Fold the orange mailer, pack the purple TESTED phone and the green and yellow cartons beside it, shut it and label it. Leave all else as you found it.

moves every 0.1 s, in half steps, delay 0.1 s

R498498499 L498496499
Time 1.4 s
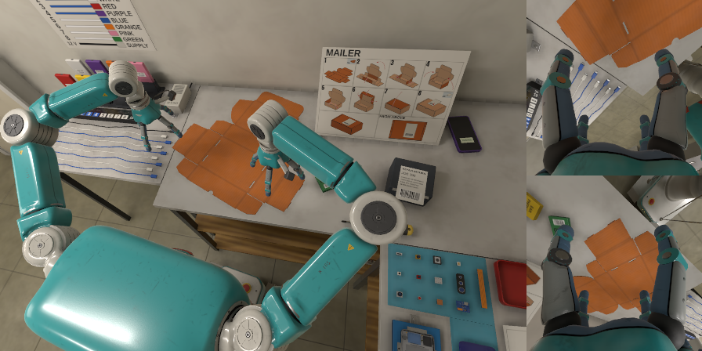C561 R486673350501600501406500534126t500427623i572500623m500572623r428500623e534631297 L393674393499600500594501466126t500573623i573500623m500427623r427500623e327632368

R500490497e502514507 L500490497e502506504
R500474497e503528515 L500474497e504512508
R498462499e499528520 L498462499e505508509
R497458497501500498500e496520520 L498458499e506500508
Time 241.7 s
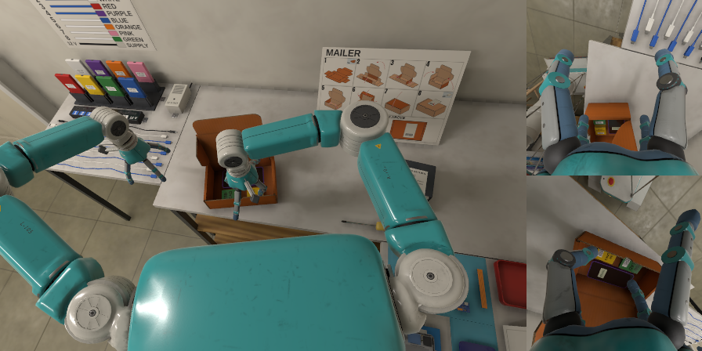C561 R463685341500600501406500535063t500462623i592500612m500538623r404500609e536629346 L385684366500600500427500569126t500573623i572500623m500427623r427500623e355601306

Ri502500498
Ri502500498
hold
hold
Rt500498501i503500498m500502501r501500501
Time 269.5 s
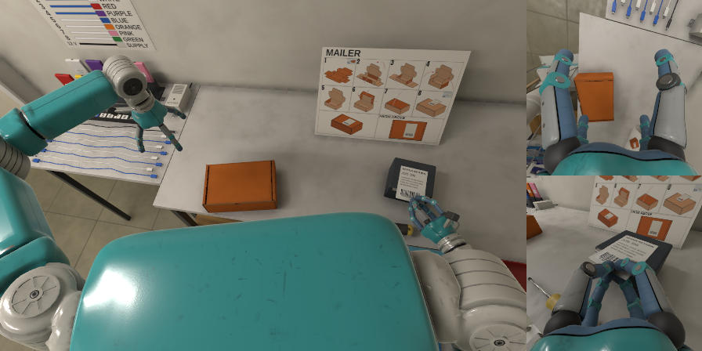C561 R584702333467518593571569512003t500492624i509500624m500509624r491500624e581663220 L409653373492599507429490570126t500573623i573500623m500427623r427500623e361594318

Rt500505497i493500496m500492495r508500495
Rt500514490i480500486m500479485r521500485
Rt500523484i471500475m500470474r531500475
Rt500524482i469500473m500467471r533500472
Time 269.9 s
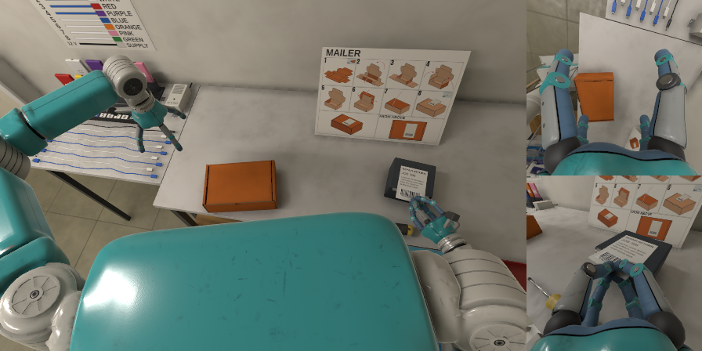C561 R584702333467518593571569512000t500494623i507500623m500507623r493500623e581663220 L409653373492599507429490570126t500573623i573500623m500427623r427500623e361594318

R502494494t500522483i470500474m500468472
R502490491t500522484i470500475r531500473
R503486490
R502484491m500469473
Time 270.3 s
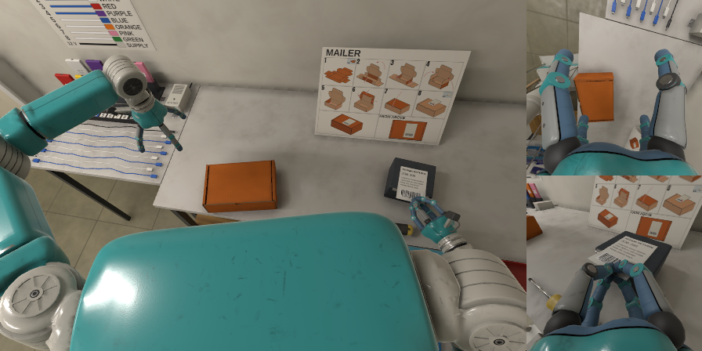C561 R584701332467518593571569512000t500495622i506500622m500506623r494500622e582662219 L409653373492599507429490570126t500573623i573500623m500427623r427500623e361594318

R502486494
R501488496
hold
hold
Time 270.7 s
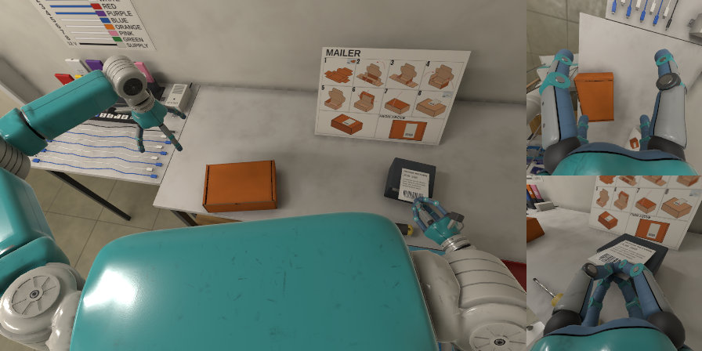C561 R584699331467518593571569512000t500495622i506500622m500506623r494500622e582661217 L409653373492599507429490570126t500573623i573500623m500427623r427500623e361594318

hold
R501476498
R498452496500498500500i471500476r532500472
R477440497500496500500
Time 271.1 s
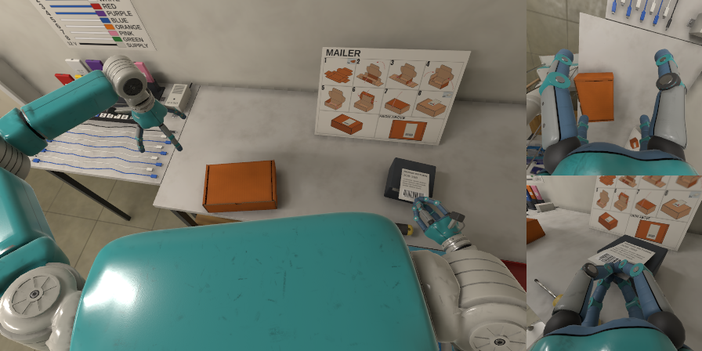C561 R584696331467518593571569512000t500495622i506500622m500506623r494500622e585659215 L409653373492599507429490570126t500573623i573500623m500427623r427500623e361594318

R450438501502496501500e527466480
R425454506502494501500
R409474510500492500500
R400482514500492500500
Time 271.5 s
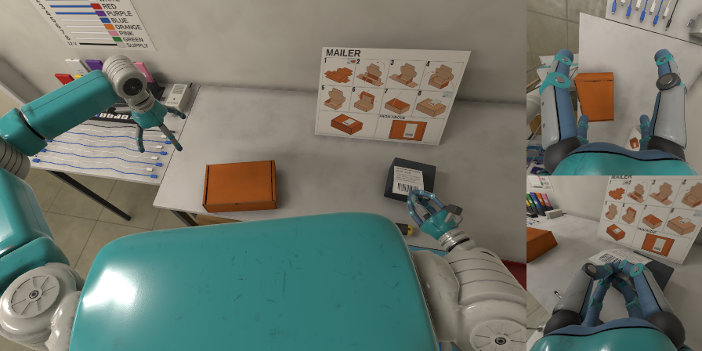C561 R572685332463517591570570515000t500495622i506500622m500506623r494500622e590653214 L409653373492599507429490570126t500573623i573500623m500427623r427500623e361594318

R399488515500492500500
R399492515500492500500
R399492515500490500500
R402494515500490500500i472500477r532500471
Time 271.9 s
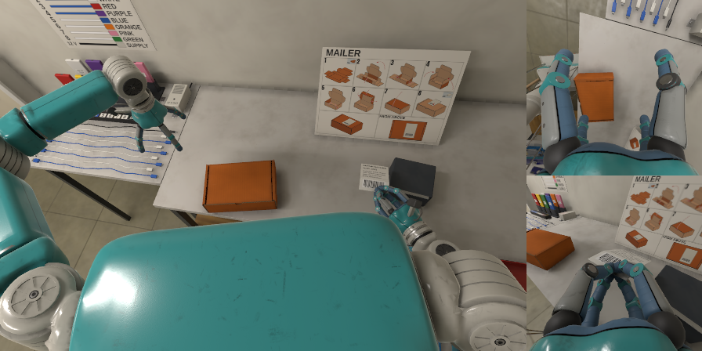C561 R549683335458517589569569520000t500495622i506500622m500506623r494500622e599654225 L409653373492599507429490570126t500573623i573500623m500427623r427500623e361594318

R402496515500492500500
R400498514500492500500e516528596
R400498514498490499500e495538591
R400496514498490499500e478542586
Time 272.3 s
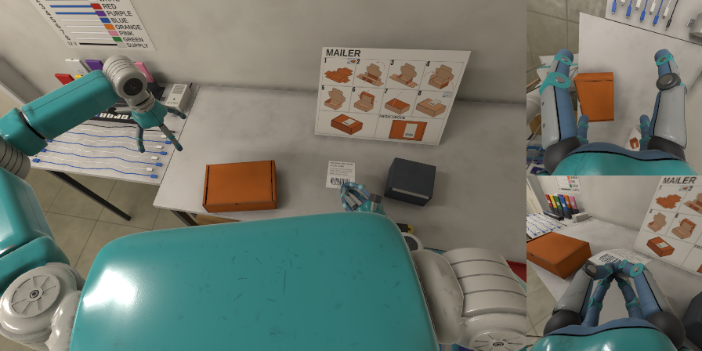C561 R527683339452517586568569524000t500495622i506500622m500506623r494500622e603660245 L409653373492599507429490570126t500573623i573500623m500427623r427500623e361594318

R399496515500490500500 L503500500
R401498517500490500500 L513516506502500501500
R401498517498492499500t500521484r533500470 L525536513503500503500
R399498515500492500500 L539554519505500504500
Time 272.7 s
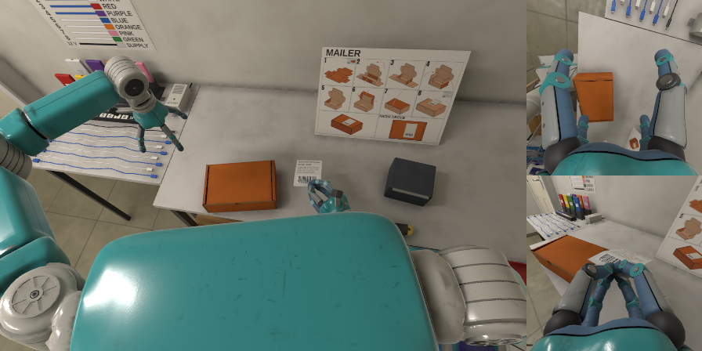C561 R505682342446517583566569529000t500495622i506500622m500506623r494500622e594669262 L411655374492599508429489570126t500573623i573500623m500427623r427500623e364597321

R399498515500490500500 L546564523506500505500
R399498515500490500500 L551570524506500505500
R401500517500492500500 L552570525506500505500
R399500515500492500500 L555568522506500505500
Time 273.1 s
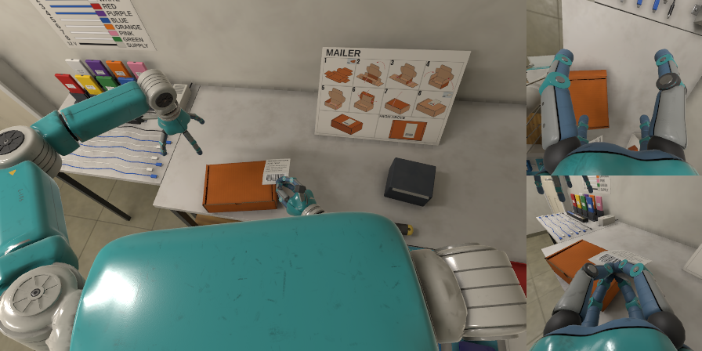C561 R483682346441517579564569533000t500495622i506500622m500506623r494500622e578676275 L420670379488599512430483569126t500573623i573500623m500427623r427500623e374606327

R402502515500490500500 L558562517506500505500
R421504510 L556546507
R447506508500496500500i472499478r533500469 L550528499
R472514503500496500500 L539516496
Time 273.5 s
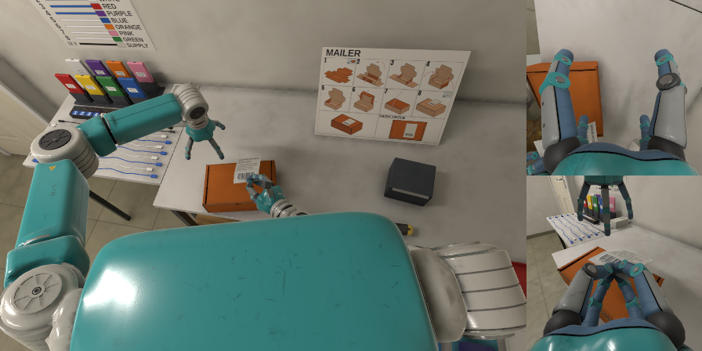C561 R464684349437517576562569536000t500495622i506500622m500506623r494500622e564678282 L432682383485598514430479569126t500573623i573500623m500427623r427500623e386613331

R490522500 L528510497e523502506
R498516499 L514504499
L505498497
hold
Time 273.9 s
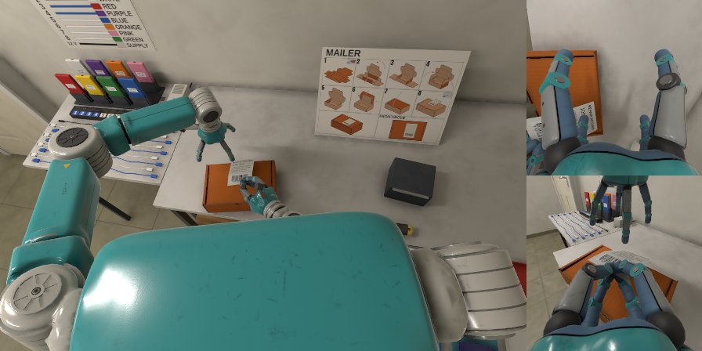C561 R461687349436517575562569537000t500495622i506500622m500506623r494500622e562678281 L438685382485598515431479569126t500573623i573500623m500427623r427500623e389613332

L498496499
Ri473499478r533499468
hold
R503500497
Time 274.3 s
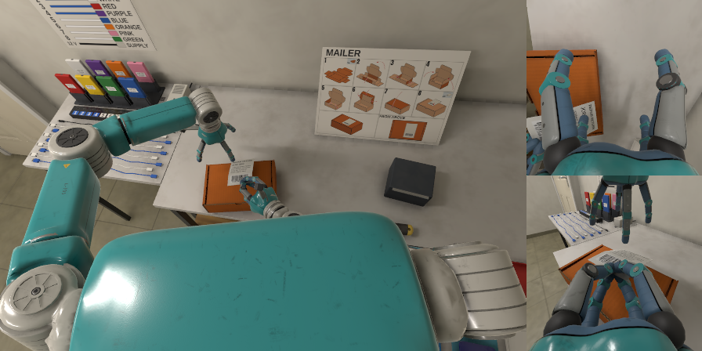C561 R461687349436517575562569537000t500495622i506500622m500506623r494500622e562678281 L438685382485598515431479569126t500573623i573500623m500427623r427500623e389613332

R504506493
R505514491i473499479r533499468
R505520491
R502522494 L507504498
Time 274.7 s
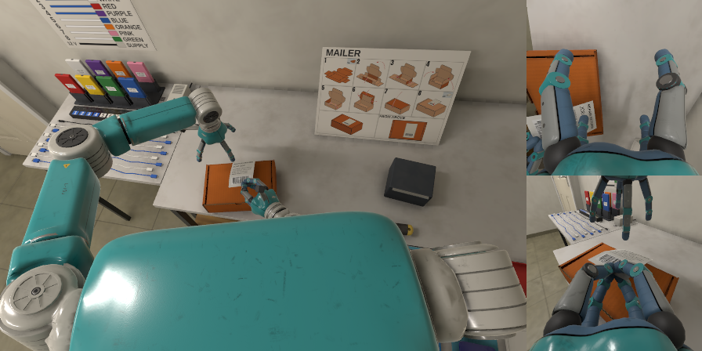C561 R462690348436517575562569537000t500495622i506500622m500506623r494500622e562679278 L437685382485598515431479569126t500573623i573500623m500427623r427500623e389613332

R501518496 L519514495
R501512498 L532528493
R500508500i473499479m500469474r534499467 L535542492
R500506500 L526544493
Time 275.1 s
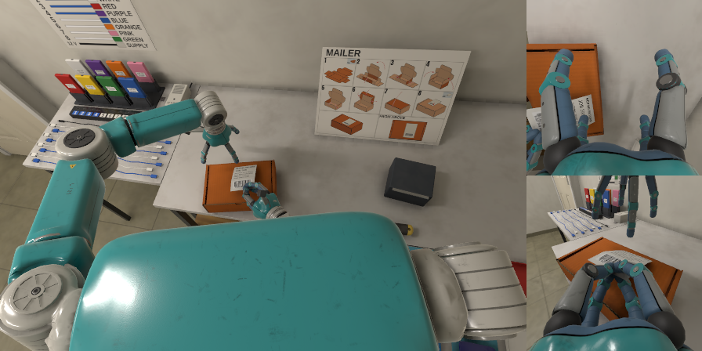C561 R462694348436517575562569537000t500495622i506500622m500506623r494500622e561680276 L442689381485598515431479569126t500573623i573500623m500427623r427500623e395617333

L512534495
L501526496
Ri473499480r534499467 L500518497
Ri473499480 L501510498
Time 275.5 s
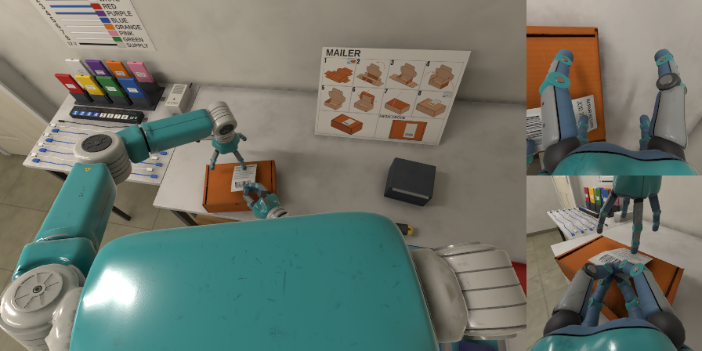C561 R462695348436517575562569537000t500495622i506500622m500506623r494500622e561680276 L445697381485598515431479569126t500573623i573500623m500427623r427500623e397621332

Ri473499480 L501504498
Ri473499479r534499466
Ri473499479r534499466
Ri473499480r534499466
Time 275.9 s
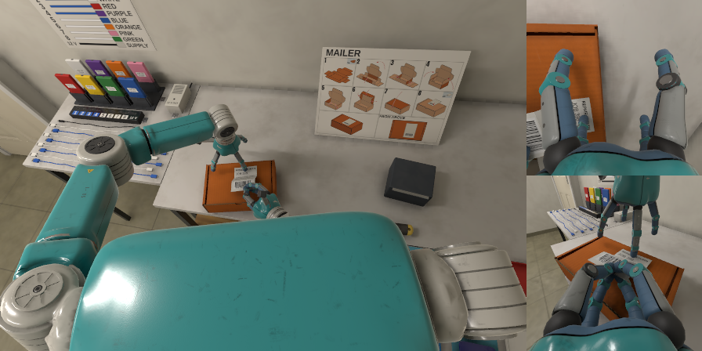C561 R462695348436517575562569537000t500495622i506500623m500506623r494500622e561680276 L445698381485598515431479569126t500573623i573500623m500427623r427500623e397622332

Ri473499480r534499466 L498498499
Ri473499480r534499466 L498500499
Ri473499480r534499466 L498504499
Ri473499480r534499466 L500504500
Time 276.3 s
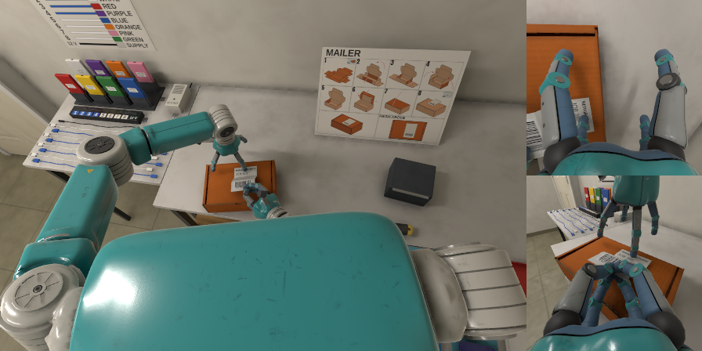C561 R462695348436517575562569537000t500495622i506500623m500506623r494500622e561680276 L445699381486598515431479569126t500573623i573500623m500427623r427500623e397622332

Ri474499479r534499465 L500504500m500501501
Ri474499479r534499465
R500496497i474499479r534499465
Rt500521485i474499480r534499466 Lm500503501
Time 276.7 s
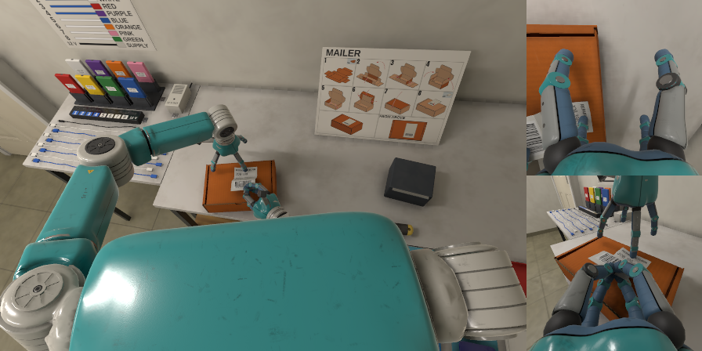C561 R462695348436517575562569537000t500495622i506500623m500506623r495500622e561680276 L445699381486598514431480569126t500573623i573500623m500426623r427500623e397622332

Ri474498480r534499466 Lm500503501
Rt500511493i486499491m500482489r520499485
Rt500500499i499500500m500499500r501500500 L500502500m500503501
Rt500499500i501500500m500501500r499500500 L500504500m500504502
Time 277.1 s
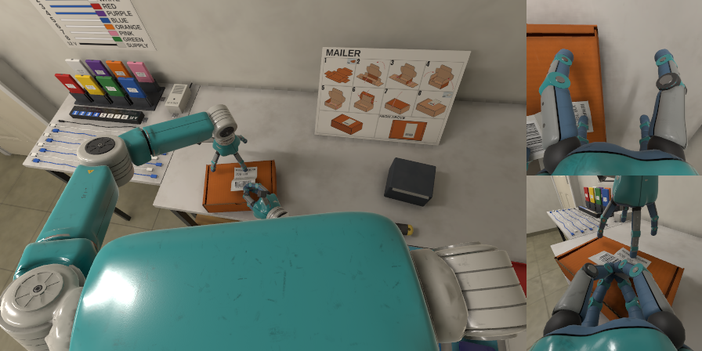C561 R462695348436517575562569537000t500494623i507500623m500506623r494500622e561680276 L445699381486598514431480569126t500573623i573500623m500426623r427500623e397622332

Rt500498500i502500500m500503500r498500500
Rt500497500i503500499m500504499r497500499
Rt500492499i507500499m500509499r493500499 Lm500505502
Rt500488500i509500500m500513500r489500500
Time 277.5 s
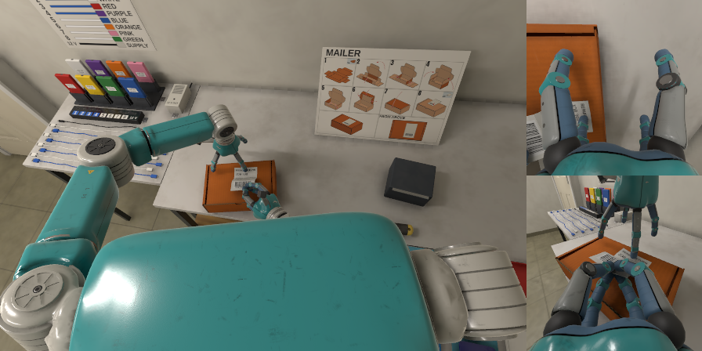C561 R462695348436517575562569537005t500491623i510500623m500509623r491500623e561680276 L445699381486598514431480569126t500573623i573500623m500426623r427500623e398622332

Rt500490500m500513500
Rt500495501m500511500r494500501
Ri503500500m500508500 Lm500506502
Rt500501500 L497504500
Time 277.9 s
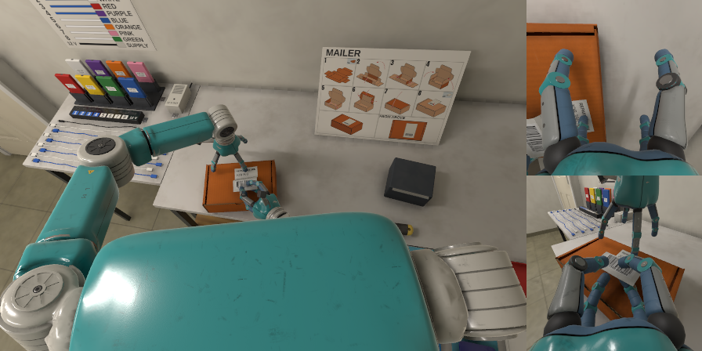C561 R462695348436517575562569537027t500480623i517500623m500521622r481500623e561680276 L445699381486598514431481569126t500573623i573500623m500426623r427500623e398622332

Rt500501500
Rm500501501
Rm500499501 Lm500507503
R501498496m500498501 Lm500508503
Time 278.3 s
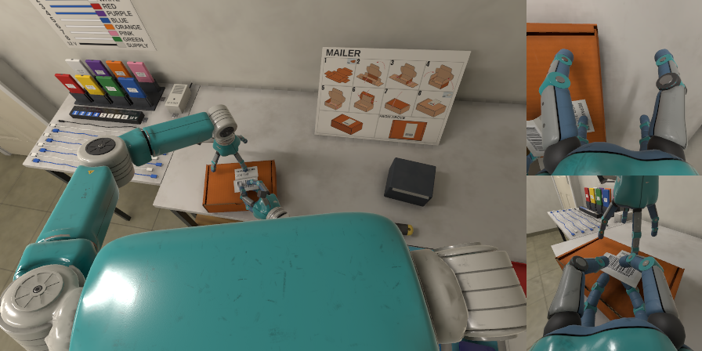C561 R462695348436517575562569537029t500481623i519500623m500524623r481500623e561680276 L445700381487598514430481569126t500573623i573500623m500425622r427500623e398622332

R503498487m500497501
R505498478m500497500
R506500471m500496500 Lm500509503
R508500465
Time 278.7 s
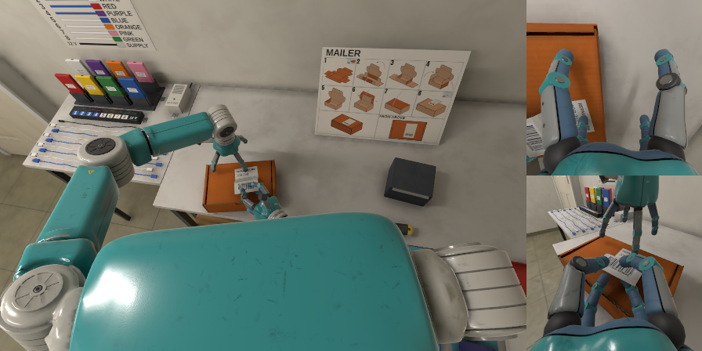C561 R463695344436517575562569537027t500481623i519500623m500522624r481500623e562680272 L445700381487598514430481569126t500573623i573500623m500426622r427500623e397622332

R510498459
R511496455 Lm500509503
R511492455
R522484461
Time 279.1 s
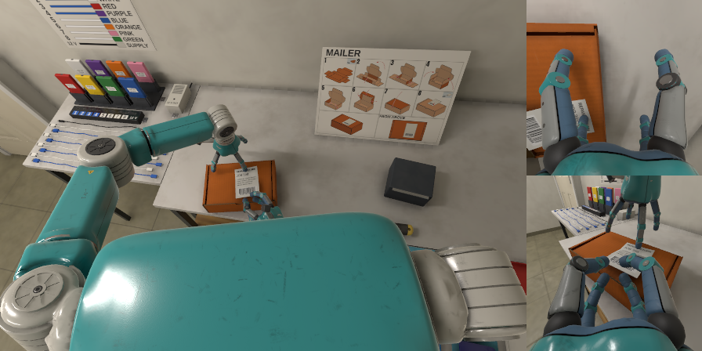C561 R465695335436517575562569537024t500481623i519500623m500519623r481500623e566680264 L445700381487598514430481569126t500573623i573500623m500427623r427500623e397622332

R537476471
R556472482
R575468494
R583470506
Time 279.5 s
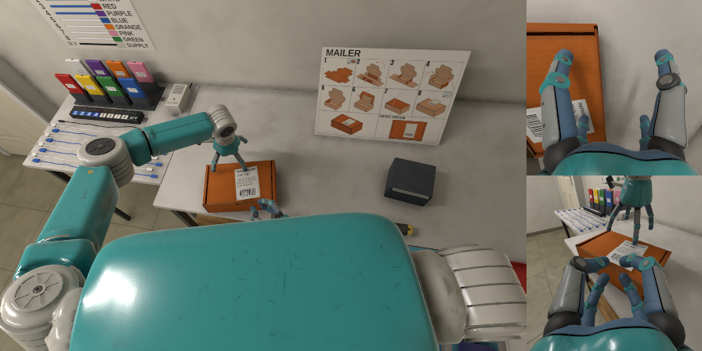C561 R475690330436517575562569537024t500481623i519500623m500519623r481500623e578677261 L445700381487598514430481569126t500573623i573500623m500427623r427500623e397622332

R581472515
R568476518
R551484514
R532490508 Lm500509504
